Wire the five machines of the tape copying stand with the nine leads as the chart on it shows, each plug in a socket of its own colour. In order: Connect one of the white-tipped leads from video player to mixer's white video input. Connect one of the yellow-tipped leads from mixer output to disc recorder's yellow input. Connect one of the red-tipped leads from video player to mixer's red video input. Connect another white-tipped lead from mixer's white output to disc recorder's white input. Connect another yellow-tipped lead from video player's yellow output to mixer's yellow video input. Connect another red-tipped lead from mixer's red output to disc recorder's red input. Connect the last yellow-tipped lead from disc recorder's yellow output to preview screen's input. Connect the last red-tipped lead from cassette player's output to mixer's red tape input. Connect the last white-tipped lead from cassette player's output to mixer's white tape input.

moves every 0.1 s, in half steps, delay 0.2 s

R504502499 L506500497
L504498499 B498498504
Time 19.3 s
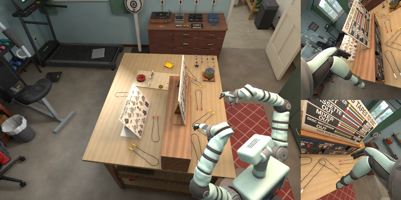C549 R619745450500600500446500584080t513490603i518589604m503590605e703734425 L559721375500600500555500416081t513510603i518411604m503410605e548725306

L504498499 B492493516
B484486531
B478480545
B473475557
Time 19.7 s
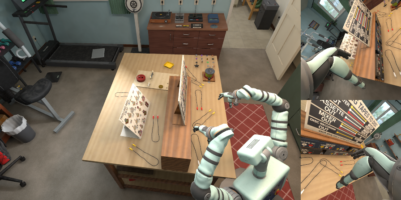C549 R617745448501600500443501582080t513490603i518589604m503590605e703735426 L559722371500600500558500418081t513510603i518411604m503410605e550725303

B469471564
B467467569
B466467567
B466470563
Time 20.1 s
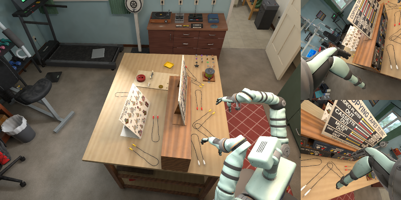C549 R611745437500600499429501570080t513490603i518589604m503590605e699734428 L569721351499600499572500430081t513510603i518411604m503410605e569725280

B469474555
B476478546
B485484534
B493492519
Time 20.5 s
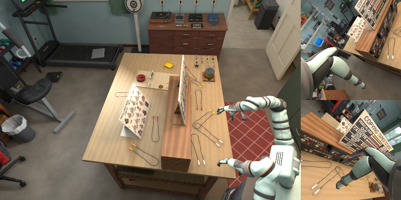C549 R610744419500600501417500556080t513490603i518589604m503590605e696735431 L584720326500600501583500444081t513510603i518411604m503410605e596725261

B499498507
B501497504
B500492506
B499486509
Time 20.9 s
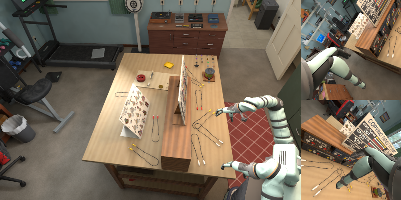C549 R606745417501600500414501552080t513490603i518589604m503590605e693735432 L585721323500600500586500449081t513510603i518411604m503410605e605726256

B498481511
B497476514
B496472518
B496468522
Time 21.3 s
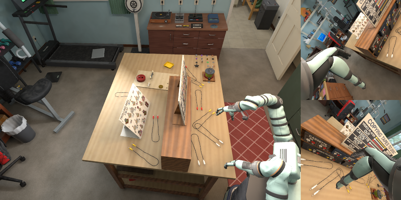C549 R609744420500600500413500549080t513490603i518589604m503590605e695735437 L591721326500600500587500451081t513510603i518411604m503410605e611725259

B495463524
B495458526
B494455529
B494451531
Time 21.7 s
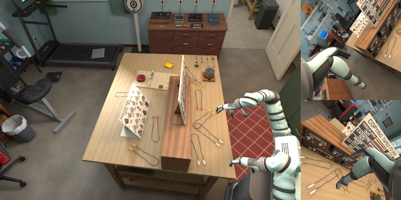C549 R610745424501600501410500543080t513490603i518589604m503590605e695735447 L599721329500600500591500458081t513510603i518411604m503410605e623725264

B494447534
B492444537
B491441539
B492439540
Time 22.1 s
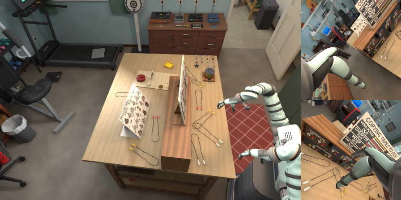C549 R615744435500600500406500534080t513490603i518589604m503590605e694735463 L613720339500600500594500467081t513510603i518411604m503410605e640725275

B493437541
B494434542
B494431543
B493430544
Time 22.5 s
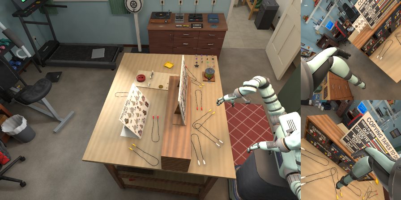C549 R616744444500600501402500521080t513490603i518589604m503590605e690734481 L626721348500600500598500479081t513510603i518411604m503410605e661727288

B493429545
B493428546
B492428546
B492428546
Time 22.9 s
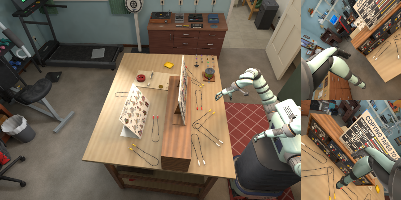C549 R617744458500600500400500508080t513490603i518589604m503590605e685734504 L641720364500600500600500493081t513510603i518411604m503410605e683727309

B493427547
B493428547
B492429545
B492430545
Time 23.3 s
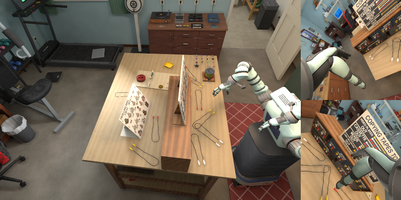C549 R616744470500600500400500493080t513490603i518589604m503590605e676734526 L652721381500600500600500508081t513510603i518411604m503410605e703727333

B492431545
B493432543
B493435541
B493437540
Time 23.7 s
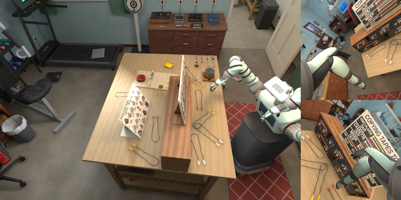C549 R613745482500600500402500479080t513490603i518589604m503590605e665734546 L662721400500600500598500521081t513510603i518411604m503410605e719727359

B493440539
B493443537
B494446535
B494449533
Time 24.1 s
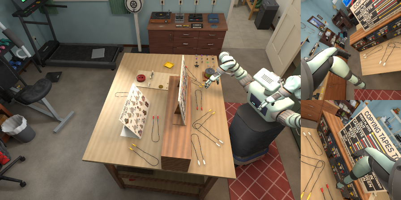C549 R606746495501600500405501467080t513490603i518589604m503590605e653734563 L664721419501600499594499533081t513510603i518411604m503410605e731727383

B494453530
B495457528
B496460525
B496464522
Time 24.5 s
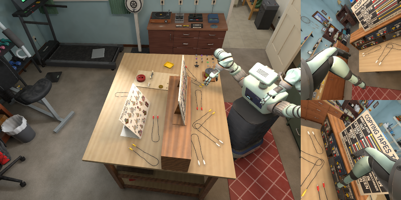C549 R605744501500600500409500458080t513490603i518589604m503590605e642733575 L671720431500600500591500542081t513510603i518411604m503410605e739728403

B496469520
B496474517
B497479514
B498484511
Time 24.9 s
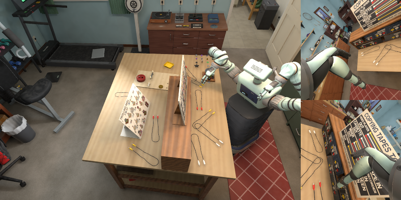C549 R601745507500600500412500452080t513490603i518589604m503590605e633733583 L671721441500600500587500548081t513510603i518411604m503410605e742728419

B498488508
B499492505
hold
hold
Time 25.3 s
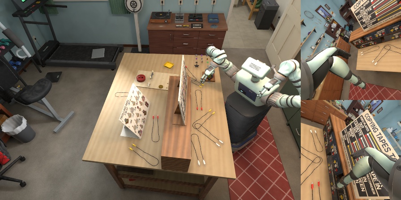C549 R600745509500600500414500449080t513490603i518589604m503590605e629733586 L672721445500600500586500551081t513510603i518411604m503410605e744728426

hold
hold
hold
R503502503 L503502503
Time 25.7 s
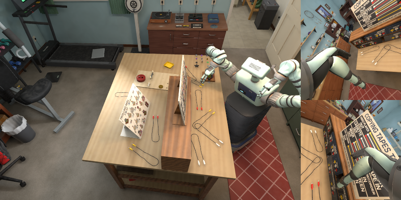C549 R600745508500600500414500449080t513490603i518589604m503590605e628733587 L672721445500600500586500551081t513510603i518411604m503410605e744728427

Lm500501500
Li498500500m500516499
Li497500500m500537488
L507502499i496500500m501547468
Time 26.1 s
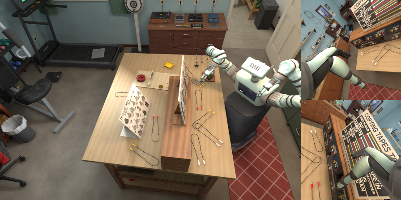C549 R599745509500600500414500449080t513490603i518589604m503590605e628733587 L672721446500600500586500551081t513510603i518411604m503412605e743728427

Li497500500m502535463
Lm501515474
hold
Lm500501495
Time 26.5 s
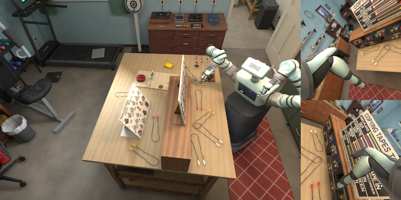C549 R600745509500600500414500449080t513490603i518589604m503590605e628733587 L672721446500600500586500551061t513510603i514411604m505462572e743728427

Lm500500496
Rm500499500
Ri498500500m500484499
Ri496500500m500463488
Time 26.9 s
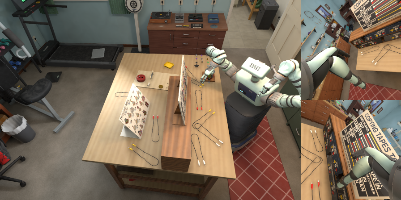C549 R600745509500600500414500449080t513490603i518589604m503590605e628733587 L672721446500600500586500551061t513511603i513411604m505463564e743728427

Ri496500500m501453468
Ri497500500m502465463
Rm501485474
Rm501496489
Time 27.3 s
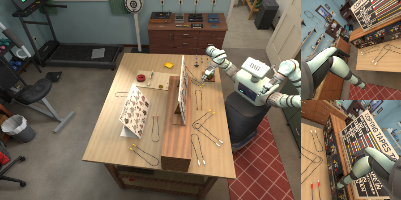C549 R600745509500600500414500449064t513490603i514589604m504544584e628733587 L672721446500600500586500551061t513511603i513411604m505463563e743728427

Rm500499495
Rm500500496
R506492500 L508492500e479480515
R510474502499500501500e501484504 L511476503e493458524
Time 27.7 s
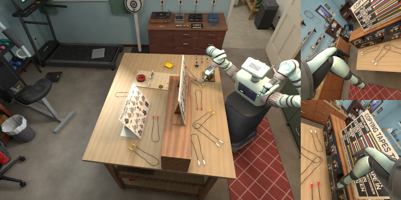C549 R600745509500600500414500449060t513489603i513589604m505536565e628733587 L672721446500600500586500551061t513511603i513411604m505463563e743728427

R511460503e507466504 L513462504499500501500e498442527
R510458502e504462501 L511460503e493438524
R504470499e500470497 L504470499e483448517
R496492493501500499500e493488496 L496490493e473466512
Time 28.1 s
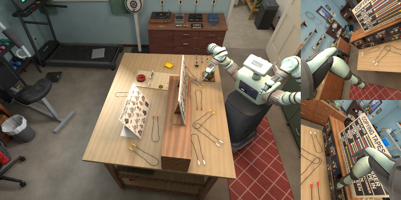C549 R600738509499600500414499449061t513489603i513589604m505537563e631727588 L673714446500600499586501551061t513511603i513411604m505463563e748721430

R493506493 L494504491501500499500
L497506494
R503500497
L510498502
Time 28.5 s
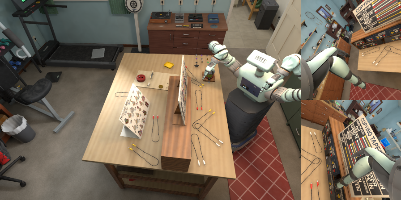C549 R599736509500600500414500449061t513489603i513589604m505537563e632721588 L672712446501600500586499551061t513511603i513411604m505463563e749715431

hold
R508500500
R507506493497498497500
R513514485493496490500
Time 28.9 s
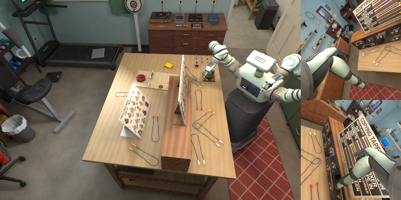C549 R600735509500600500414500449061t513489603i513589604m505537563e632721588 L672712446500600500586500551061t513511603i513411604m505463563e749715431

R523522475487494484500e482520498
R534528466483490477500e479524501
R544530459478488469500e473532501
R556532454471490459500e470538504
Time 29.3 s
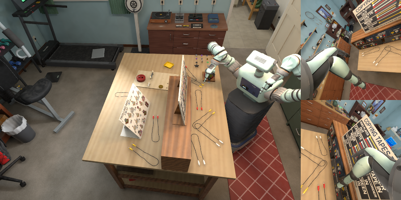C549 R603739504509599493416504446061t513489603i513589604m505537563e631723588 L672712446501600500586500551061t513511603i513411604m505463563e749715431

R567528451467492449500e467544507
R575520451462494439500e466546508
R581506454458498426500e466550511
R582490458460504413500e467554512
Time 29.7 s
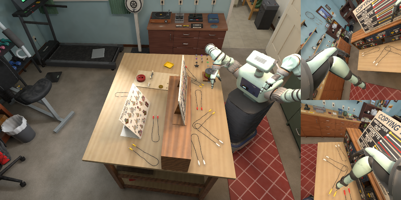C549 R616745494542587474424518438061t513489603i513589604m505537563e626729588 L672712446500600500586500551061t513511603i513411604m505463563e749715431

R575472465461508401500e467560515
R560454475464514389500e469564522
R536442485469520379500e471566525
R504438493477524371500e474568525
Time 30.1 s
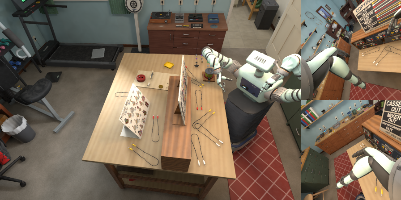C549 R634739485582531452443545431061t513489603i513589604m505537563e621737591 L672712446500600500586500551061t513511603i513411604m505463563e749715431

R475446500484526364500e477570528
R445464504492528360500e481568530
R422490509500528357500
R409524513506528357500
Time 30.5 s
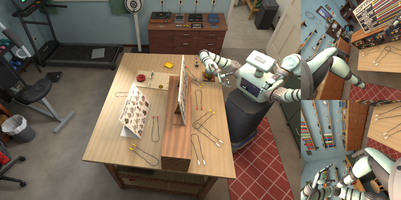C549 R631724483558446438490570429061t513489603i513589604m505537563e617748597 L672712446500600500586500551061t513511603i513411604m505463563e749715431

R408558517511528360500
R416588520517528366500
R435612525523528372500e503546531
R457630531527528379500e505542534
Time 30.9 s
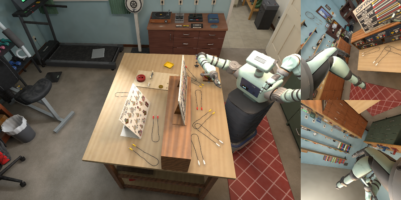C549 R607732487470435430546554430061t513489603i513589604m505537563e615760603 L672712446500600500586500551061t513511603i513411604m505463563e749716431

R483640537529526390500e510532535
R504638541532526401500e511524534
R522626543532524413500e511516526
R534612543532520424500e510518524
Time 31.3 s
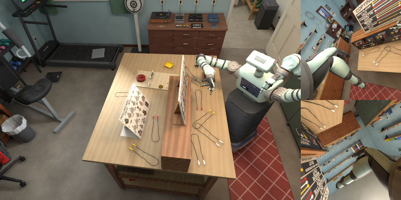C549 R597762495424499436563517425061t513489603i513589604m505537563e616769610 L672712446500600500586500551061t513511603i513411604m505463563e749716431

R539596543530518437500e510514521
R541578539527514448500e508514517
R538560533522510459500e507516513
R531542523516508470500e506510511
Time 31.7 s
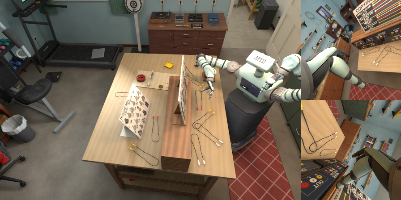C549 R603787506429553453556501417061t513489603i513589604m505537563e618772615 L672712446500600500586500551061t513511603i513411604m505463563e749715431

R524526513512506480500e503508506
R514512506507502490500
hold
hold
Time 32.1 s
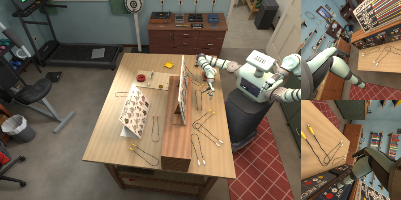C549 R608796511440571463551499414061t513489603i513589604m505537563e619773617 L672712446500600500586500551061t513511603i513411604m505463563e749715431

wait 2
R507500496
R509500494
R509502494
hold
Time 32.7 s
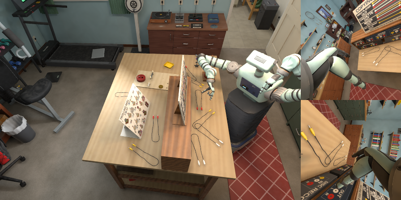C549 R608796511440571464551500414061t513489603i513589604m505537563e619773617 L672712446500600500586500551061t513511603i513411604m505463563e749715431

hold
L503508500500504500500t500499500i500501500
L501516499497508500500t500494501i500506501
L499530499492514497500t500491499i499511497e456512487
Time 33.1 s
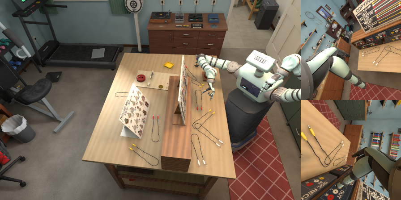C549 R609796511440571464551500414061t513489603i513589604m505537563e619774617 L672712446500600500586500551061t513511603i513411604m505463563e749715431

R507500496 L496542499490520496500t500488495i499511491e448522478
L493550496489526494500t500487488i500509488e452526474
L492556497489530494500t500489488i501508489
L490558498487530496500t500489492i501510494
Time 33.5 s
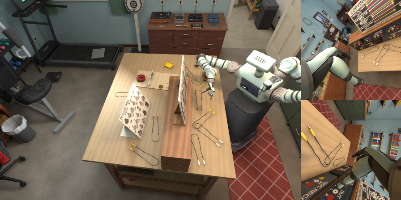C549 R609796511440571464551500414061t513489603i513589604m505537563e619774617 L671718446502600494591501542044t513501603i512425603m505463563e747720426

L492560500486530497500t501490496i501510497
L493560499486532497500t501491498i501509499
L492558497486532497500t501490500
L489558497486530500500t500493500i500505500
